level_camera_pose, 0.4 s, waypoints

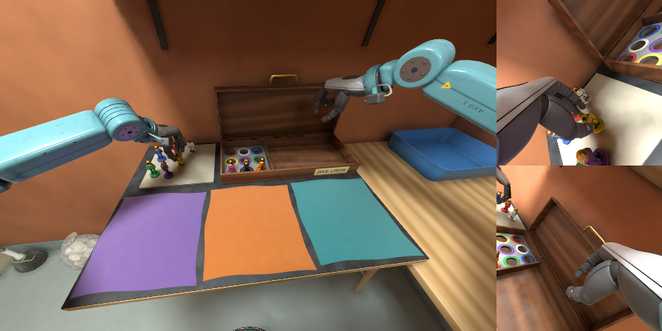R 218 226 470, -16 95 25, -52 -30 80, 11, tips 15 28 124, 16 65 125, 7 44 74. L -242 355 442, 1 100 9, -13 9 -99, 29, tips 15 -25 125, 22 -69 125, 4 -68 125. Base. Head -3 43. Camera 425, 0 68 73, 100 0 0
R555557367484595525448470580011t500500500i500500500m500500500 L439589361501600509487509401029t500500500i500500500m500500500 B500500500 E500500

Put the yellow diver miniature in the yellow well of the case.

Rm500500499 L440589361501600509487509401018t500494500i500505500m500504500 E500499
